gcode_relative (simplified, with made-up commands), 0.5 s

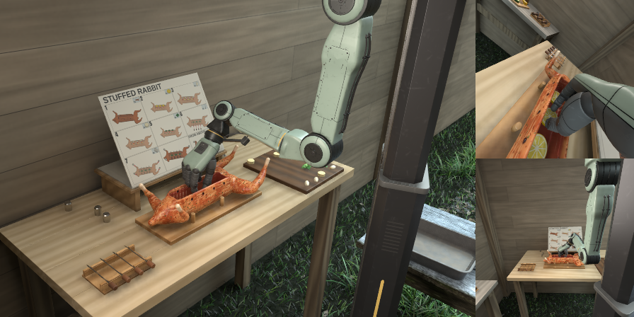R 474 -3 73, 5 -2 -100, 41 91 0, 9, tips 19 35 150, 21 74 151, 8 53 82, -13 49 74. Base. Camera -15 1236 839, 25 -86 -44, -95 -30 4

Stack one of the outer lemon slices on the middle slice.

G91 G1 X0.0 Y0.0 Z0.0 A0.0 B0.0 C0.0 S14.4
M100 (thumb) -0.1 -4.4 -0.1
M100 (index) -1.1 6.7 -0.1
M100 (middle) -0.6 -0.6 5.5
M100 (ring) 0.0 -0.7 3.6
